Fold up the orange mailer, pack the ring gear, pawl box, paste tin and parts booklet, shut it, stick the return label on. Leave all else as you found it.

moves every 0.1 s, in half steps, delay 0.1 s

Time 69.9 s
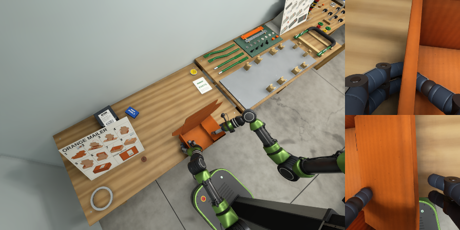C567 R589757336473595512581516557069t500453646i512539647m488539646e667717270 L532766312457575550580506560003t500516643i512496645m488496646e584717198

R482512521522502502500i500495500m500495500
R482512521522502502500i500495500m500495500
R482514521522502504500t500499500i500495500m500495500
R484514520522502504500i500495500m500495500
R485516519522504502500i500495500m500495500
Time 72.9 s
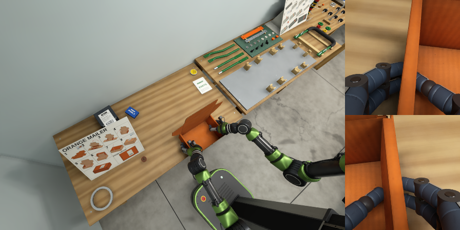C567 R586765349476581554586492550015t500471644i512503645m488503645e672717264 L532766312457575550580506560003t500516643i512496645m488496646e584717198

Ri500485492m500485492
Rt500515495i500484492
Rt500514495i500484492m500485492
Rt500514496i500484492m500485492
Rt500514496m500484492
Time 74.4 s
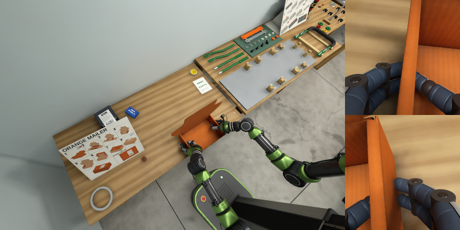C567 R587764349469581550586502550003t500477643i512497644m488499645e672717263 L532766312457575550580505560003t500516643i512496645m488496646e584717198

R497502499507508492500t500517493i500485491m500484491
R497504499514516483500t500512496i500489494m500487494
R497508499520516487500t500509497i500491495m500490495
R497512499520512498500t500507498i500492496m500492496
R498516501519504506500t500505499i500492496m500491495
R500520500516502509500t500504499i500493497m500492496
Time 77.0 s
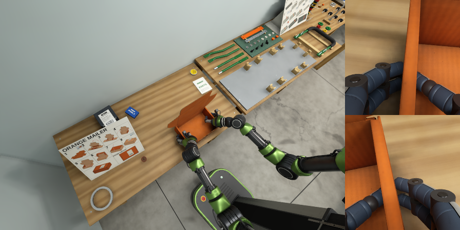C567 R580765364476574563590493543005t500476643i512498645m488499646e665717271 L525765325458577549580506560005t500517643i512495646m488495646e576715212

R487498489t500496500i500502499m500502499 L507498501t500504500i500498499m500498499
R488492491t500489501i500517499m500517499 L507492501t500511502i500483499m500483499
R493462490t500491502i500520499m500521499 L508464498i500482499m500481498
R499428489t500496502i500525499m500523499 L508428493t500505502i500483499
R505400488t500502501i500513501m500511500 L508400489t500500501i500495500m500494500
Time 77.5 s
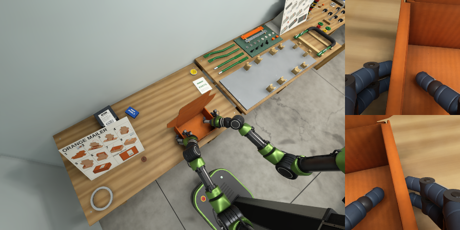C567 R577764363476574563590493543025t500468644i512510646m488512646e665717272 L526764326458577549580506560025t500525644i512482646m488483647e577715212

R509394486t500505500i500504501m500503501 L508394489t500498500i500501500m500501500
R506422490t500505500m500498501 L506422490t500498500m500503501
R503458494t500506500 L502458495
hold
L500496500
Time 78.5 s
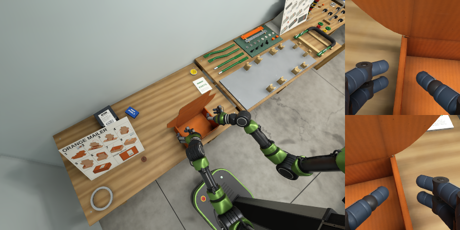C567 R578746361476574563590493543034t500474645i512525646m488525647e666717271 L528746325458577548580506560034t500526645i512475646m488475647e577715211

R504496495 L503496496
hold
L503498496
hold
hold
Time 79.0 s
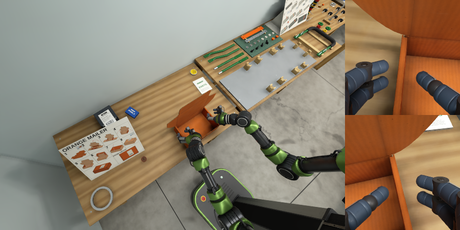C567 R578745361476574563590493543034t500474645i512525646m488525647e666717270 L528746324458577548580506560034t500526645i512475646m488475647e577715211

hold
R521468509527484490500t500493500i500507500m500507500 L500472454501512502500t500507500i500493501m500493500
R543442520552470479500t500484500i500515500m500515500 L497448411502526508500t500516500i500485501m500484500
R557436535571460466500t500480500i500519500m500520500 L475438375498534522500t500523500i500478500m500477500
R560452545575458457500m500515500 L453446366494536535500t500526500i500474500m500474500
R555478559573456449500i500508500 L421470375485532547500t500526500i500473500m500473500
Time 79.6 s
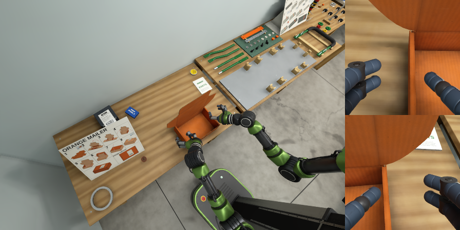C567 R583739364473561574583475551060t500460646i512538647m488538647e669717267 L527740314460575553585509551062t500540646i512462647m488461647e580716204

R547500570569456442500 L399492389477528554500t500526500i500473500m500477500
R539514577562454439500 L382510400471522556500i500482499
R530520577559452436500 L377522403466520555500i500491499m500490499
R523518572556450436500 L378526400463518550500
R516514567553446435500 L380528396460518544500
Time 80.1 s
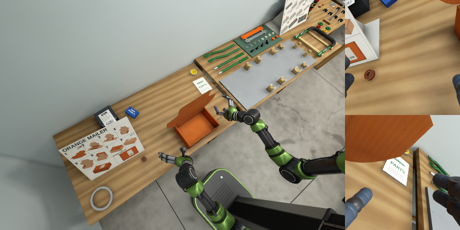C567 R592737378464533587546425548075t500453645i512545647m488546647e668717267 L507737291446566553584545530126t500574646i512427647m488429647e582717198

R506508562551444434500 L385528389457518539500m500499500
R500504559548442433500 L388530385457520534500
R496502556544440435500 L392528381454522529500
R495500555543438436500 L398528378454522525500
R496498552540438435500 L404524372453522519500
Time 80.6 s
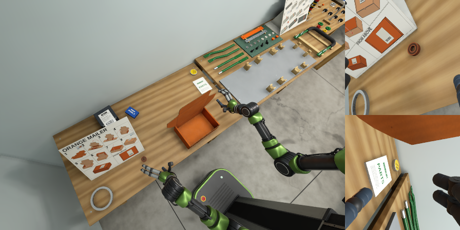C567 R593739390445524580495403526075t500453645i512545647m488546647e664717276 L485742272436562545571570505126t500575646i512426647m488426647e578716199

R498494551539436433500 L406520369453524514500
R500494550538436432500 L407514366453524510500
R502492549536436433500 L407508366454526504500
R505492547534438432500 L410502362454528500500
R507490546533438430500 L411496361455530497500
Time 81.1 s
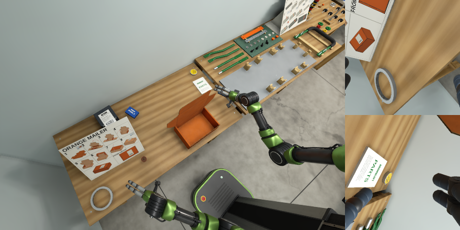C567 R592739401426534558449415485075t500453645i512545647m488546647e658715289 L466747246435567536561574471126t500575646i512426647m488426647e568715201

R506488545530436429500 L415488360456530494500
R505486543530436429500 L420482357458532489500
R504480541527436428500 L426476356459532483500
R502476538527436428500 L435474351462532480500
R498470535525436428500 L445472348464534476500
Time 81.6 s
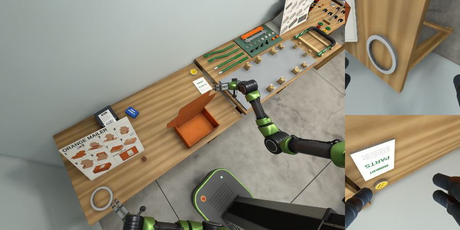C567 R593737411430563533433459438075t500453645i512545647m488546647e653710303 L447746215447580527552556435126t500575646i512426647m488426647e551710199

R496466534525436428500 L456474344466534471500
R496460534522436427500 L471476341470534466500
R498456535522436427500 L483478339471536463500
R498454535522438427500 L495484339472538461500
R500454534521440430500 L500488341470540462500
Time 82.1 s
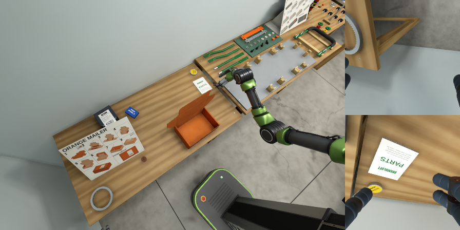C567 R592732417455587520455497411075t500453645i512545647m488546647e645702315 L438742187467593518543532415126t500575646i512426647m488426647e533700192

R502464524515458448500 L505496341468544463500
L508502350468546465500
R505492504503492489500 L507504391475534475500
L506502440
hold
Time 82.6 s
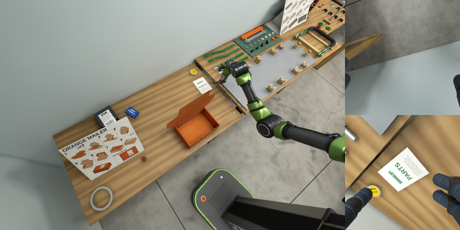C567 R593725422484597520489519402075t500453645i512545647m488546647e640697320 L439741155497600504520505402126t500575646i512426647m488426647e522691183

hold
hold
hold
hold
hold
L504496503
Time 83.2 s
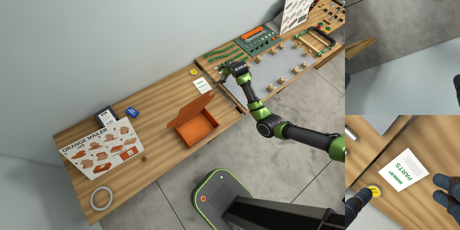C567 R593725423484597520490519402075t500453645i512545647m488546647e640697320 L439742150500600500515499401126t500575646i512426647m488426647e522690182

hold
hold
hold
hold
B502499499
B509497497
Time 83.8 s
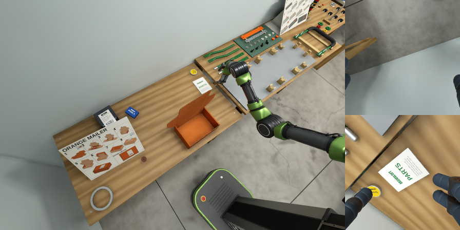C567 R593725423484597520490519402075t500453645i512545647m488546647e640697320 L439741150500600500515499401126t500575646i512426647m488426647e522690182

B518494495
B528491492
B536488489
B543485487
B549483486
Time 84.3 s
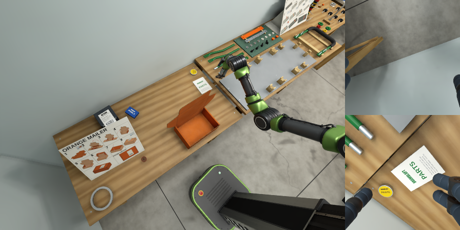C567 R593725436485597521487519403075t500453645i512545647m488546647e637697331 L432741168500600500512500401126t500575646i512426647m488426647e516690196

B552482485
B554482484
B553482484
B551483484
B547484486
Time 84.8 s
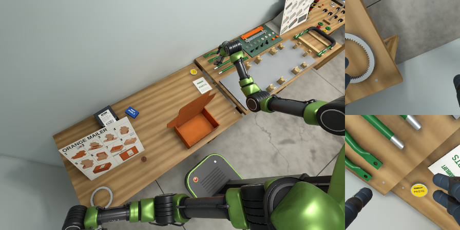C567 R594725466486597522481519404075t500453645i512545647m488546647e632697357 L418741207500600499507499400126t500575646i512426647m488426647e504690229

B543486487
B536488490
B527491492
B517494495
B508497497
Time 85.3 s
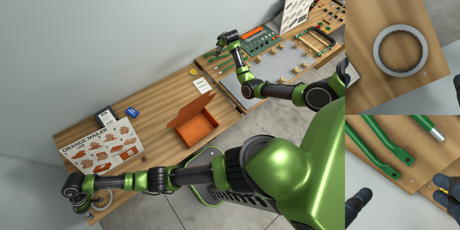C567 R595726486487597522478519404075t500453645i512545647m488546647e630697377 L409741234500600499503499400126t500575646i512426647m488426647e496691254

hold
hold
hold
hold
hold
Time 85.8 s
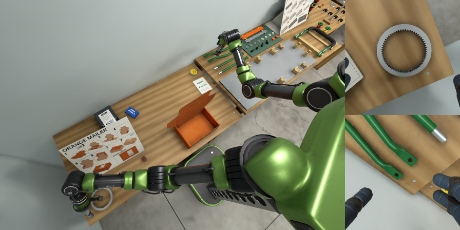C567 R596724486487597522477519404075t500453645i512545647m488546647e630697379 L409741235500600500502500400126t500575646i512426647m488426647e495691257

hold
hold
hold
hold
hold
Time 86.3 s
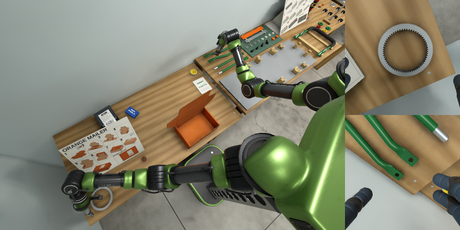C567 R596725486487597522477519404075t500453645i512545647m488546647e629697379 L409741235500600500502500400126t500575646i512426647m488426647e495690257

hold
R462518481494486495500 L503550490500530500500
R422536460489472488500 L503594483501554502500
R388550443483458483500 L504596482501554502500
R377554438482454481500 L502558489
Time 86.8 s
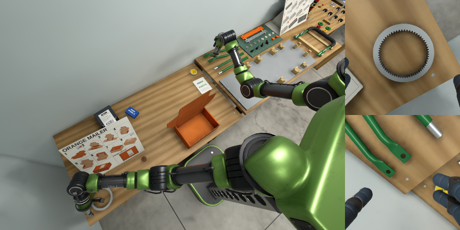C567 R589729483489598517487516402075t500453645i512545647m488546647e627697379 L409750234500600500486500401126t500575646i512426647m488426647e497692257

R375554435483452483500
R379556434484454484500
R391562438485458486500
R410568446487464489500 L504496499500500500500
R442584463491476494500
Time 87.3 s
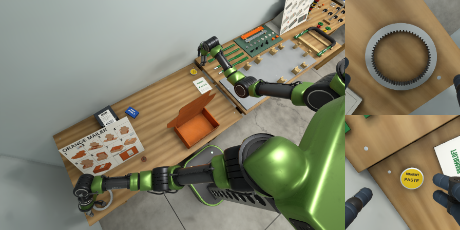C567 R564740470498600504520504402075t500453645i512545647m488546647e617693378 L409755233500600500476500403126t500575646i512426647m488426647e500695256

R472590481
R493570493
R500540497498498501500
hold
hold
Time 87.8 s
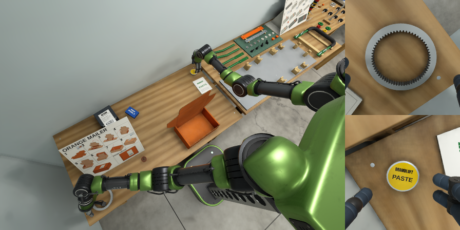C567 R558754466500600500528500404075t500453645i512545647m488546647e613691378 L409755233500600500476500403126t500575646i512426647m488426647e500695256

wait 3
R504498499 L503498500
R506498501
hold
hold
R503498500
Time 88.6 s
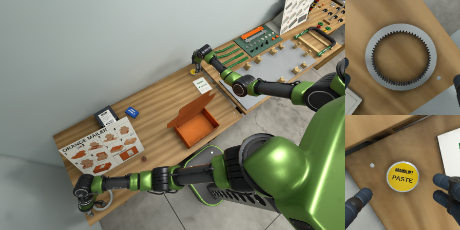C567 R558755466500600500528500404075t500453645i512545647m488546647e613691379 L409755233500600500476500403126t500575646i512426647m488426647e500695256

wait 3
R500522497 L502522499
R498544497 L502544499
R498560497 L502558499
R499556498 L500556500
R502550499 L503548500
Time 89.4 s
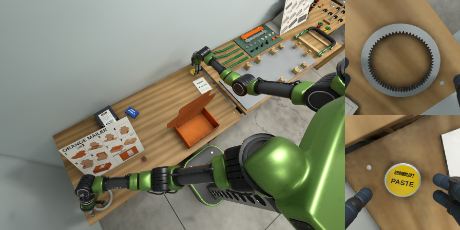C567 R558760466500600500528500404075t500453645i512545647m488546647e612689380 L409761233500600500476500403126t500575646i512426647m488426647e499694256

R502540499 L503540500
R502526499
L504512499
L503502500
Rt500505500i500496500m500496500 Lt500496500i500504500m500504500
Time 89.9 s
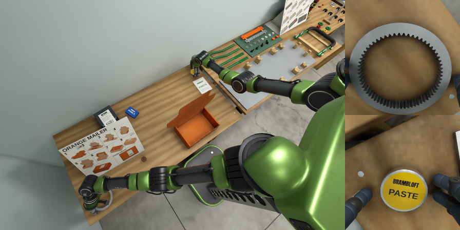C567 R557768466500600500528500404075t500453645i512545647m488546647e610686382 L409768233500600500476500403126t500575646i512426647m488426647e497693256

Rt500512500i500488500m500488500 Lt500488500i500512500m500512500
Rt500512500i500488500m500488500 Lt500492503i500506502m500506502
Rt500512500i500488500m500488500 Lt500480504i500515503m500515503
Rt500503500i500497500m500497500 Lt500467504i500525504m500524504
Rt500512497i500491498m500492498 Lt500467503i500526504m500526504
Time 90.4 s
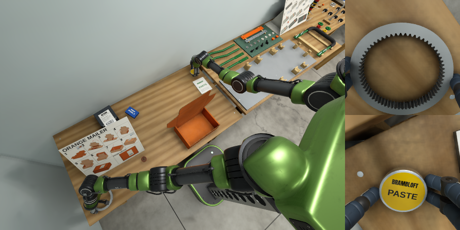C567 R557768466500600500528500404053t500465645i512535647m488534647e610686382 L409769233500600500476500403118t500567647i512432648m488433648e497693256

Rt500524493i500482496m500483496 Lt500468502i500527503m500526503
Rt500530490i500476494m500478494
hold
Rt500529490i500474493m500476494 Li500527504
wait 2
R503474498 L503470498
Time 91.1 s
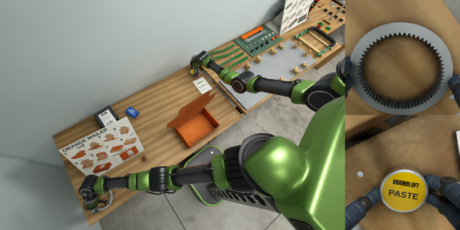C567 R557768466500600500528500404049t500467644i512534646m488533646e610686382 L409769233500600500476500403115t500565647i512433647m488433648e497693256

R504446499 L504440499
R504404499 L509400506500504500500
R504382499 L524384517500508497500
R503402498 L556404544500520497500
R503444498500500500500 L591444572501530494500
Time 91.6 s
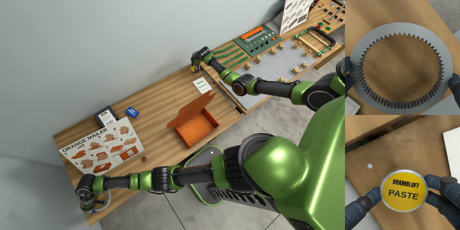C567 R557756466500600500528500404049t500468644i512534646m488533646e612690379 L410756234500600500475500403115t500565647i512433647m488433648e501696256

R503480498 L615476595504540495500
L625486602504544495500
L626488604503546498500
L628488603503548498500
L629488602503546500500
